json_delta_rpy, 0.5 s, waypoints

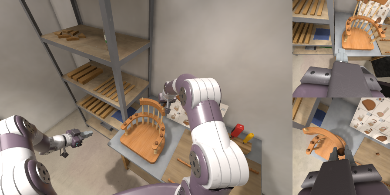R 565 -254 1175, 42 -6 -91, -13 -99 0, 24. L 512 221 1073, 50 -65 -57, -80 -59 -3, 0. Base. Camera 25 -17 1773, 71 -16 -69, -22 -98 0

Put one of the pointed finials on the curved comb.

{"right": {"position": {"x": 0.0, "y": 0.7, "z": -6.2}, "rotation": {"roll": 0.1, "pitch": -0.2, "yaw": 0.1}, "grip": 0.01}, "left": {"position": {"x": -0.3, "y": -0.3, "z": 0.2}, "rotation": {"roll": 0.1, "pitch": -0.1, "yaw": 0.0}}}
